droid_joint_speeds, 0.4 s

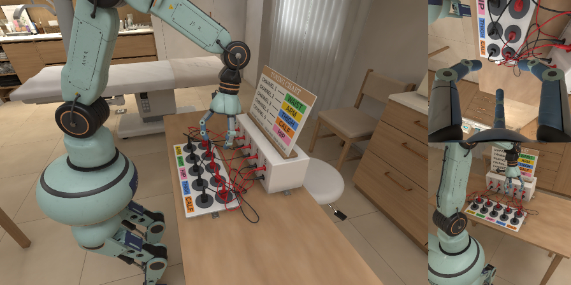R joints 14 13 104 -11 65 13, 380 -145 221, -22 -16 -96, 91 -38 -14, 73, tips 0 -44 146, 39 22 146, -39 23 146. Torso joints 272. Base. Camera 232 -704 612, 18 80 -57, 97 -24 -2

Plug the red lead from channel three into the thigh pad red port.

[0.18, -0.13, -0.02, 0.12, 0.05, -0.15, 0.48, 0.000, 0.000, 0.000, 0.000, 0.000, 0.000, 0.000, 0.000, 0.000, 0.000, 0.000, 0.000, 0.000]
